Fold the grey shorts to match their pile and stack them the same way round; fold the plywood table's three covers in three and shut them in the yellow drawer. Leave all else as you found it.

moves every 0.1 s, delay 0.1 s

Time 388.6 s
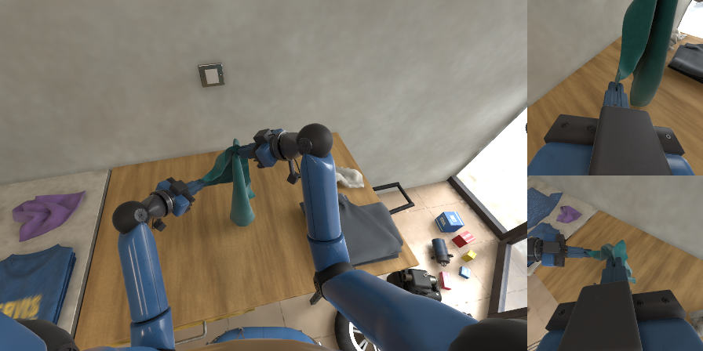C551 R484619367430557542551500586003e540643289 L450648360544550575574528439002e444655248 E500552

R506507500500497499500 L496486497496502509500
R506507500499497499500 L496484497496502508500
R505507500499497499500 L496484497496503508500
R505507500500497499500 L497484498496503509500
R505507500499497499500 L497484498496503509500
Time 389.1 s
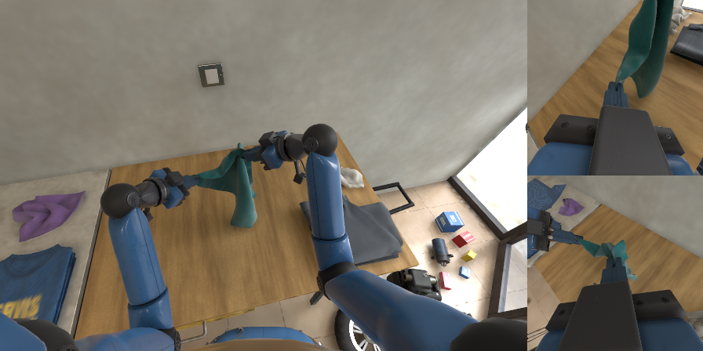C551 R487624367428559537545499589003e542644289 L447639358537563568565535432002e441654261 E500552

R505506500499497499500 L497484498496503508500
R505505500500497499500 L497485498497502507500
R505505500500498499500 L498486498497502507500
R504505500500498499500 L498488498497502506500
R503504500 L498490498498502504500
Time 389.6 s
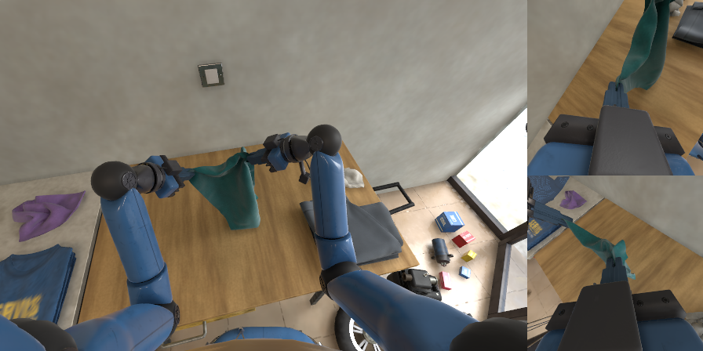C551 R489627367428561533541499591003e544644289 L446631357531572563557539428002e439651271 E500552

R502502500499499500500 L499493499499501503500
R501501499 L500496500499501502500
L500498500
hold
hold
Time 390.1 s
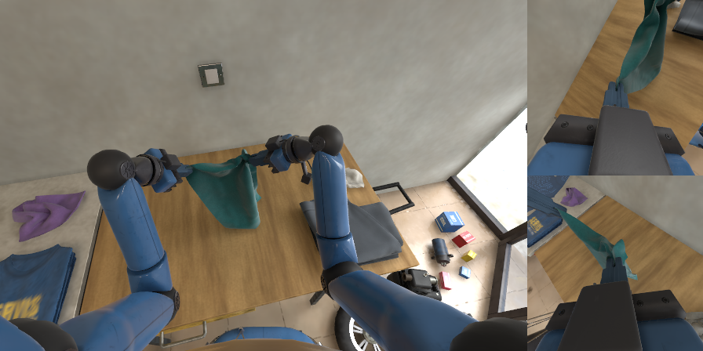C551 R490628367427561531539500592003e544644289 L445628357528575560553540425002e438649277 E500552

hold
hold
hold
hold
hold
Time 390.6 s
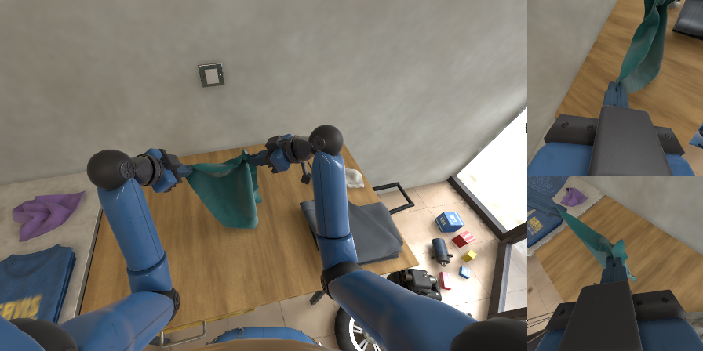C551 R490628367427561531539500592003e544644289 L445628357528575560553540425002e438649277 E500552

hold
hold
hold
hold
hold
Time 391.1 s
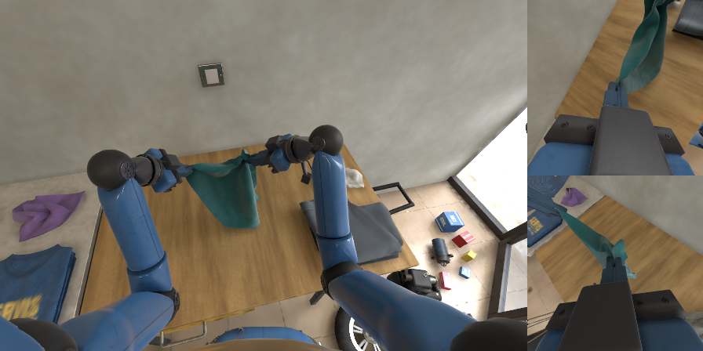C551 R490628367427561531539500592003e544644289 L445628357528575560553540425002e438649277 E500552

hold
hold
hold
hold
hold
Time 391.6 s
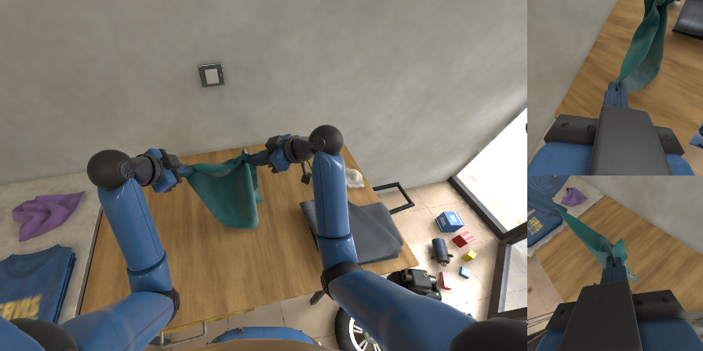C551 R490628367427561531539500592003e544644289 L445628357528575560553540425002e438649277 E500552

hold
hold
hold
hold
hold
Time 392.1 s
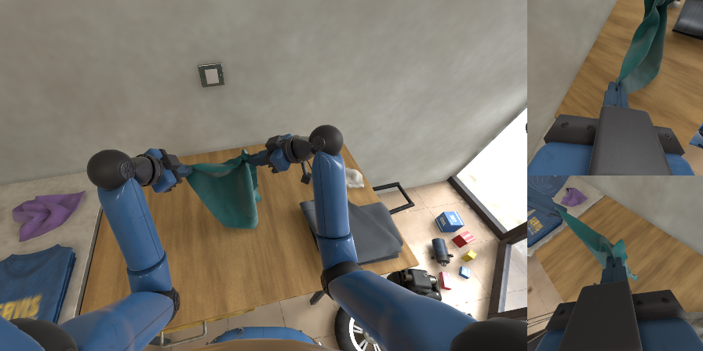C551 R490628367427561531539500592003e544644289 L445628357528575560553540425002e438649277 E500552

hold
hold
hold
hold
hold
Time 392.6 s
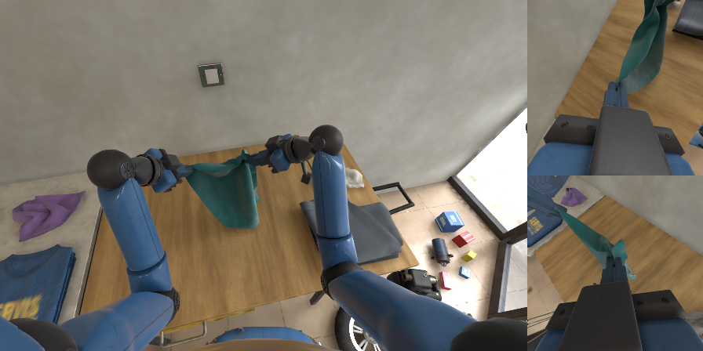C551 R490628367427561531539500592003e544644289 L445628357528575560553540425002e438649277 E500552

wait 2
R500500499500501500500
R501499499500502500500
R501499499500505500500
R501499500500507500500
R502500500500509499500
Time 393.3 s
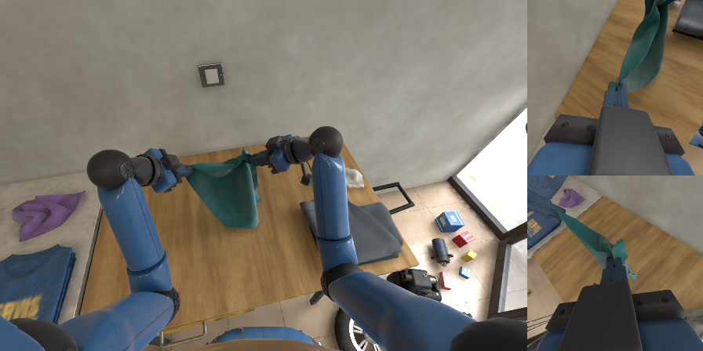C551 R491628367429561534543500590003e544645288 L445628357528575560553540425002e438649277 E500552

R503500500500511499500
R503499500499513500500
R503499500499514500500
R503500500499515499500
R503500499499516499500
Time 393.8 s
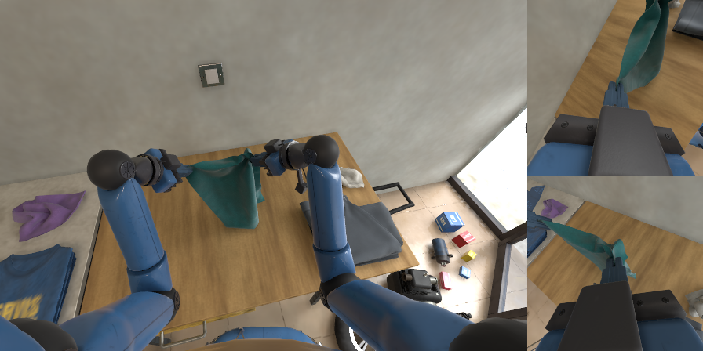C551 R492628367440563550564501577003e542647282 L445628357528575560553540425002e438649277 E500552

R503500499500517499500
R503500500500518500500
R503499500499518500500
R504499500499517499500
R504500500499517499500
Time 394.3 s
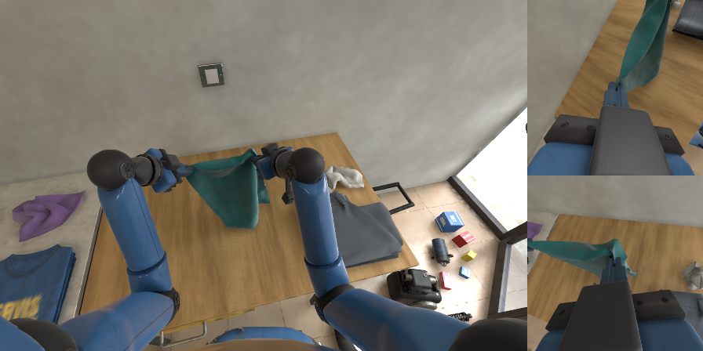C551 R494628367460564566586501551003e538648278 L445628357528575560553540425002e438649277 E500552

R503500500499517499500
R503500500499516499500
R503500499499514500500
R502499499500513500500
R502499500500512499500
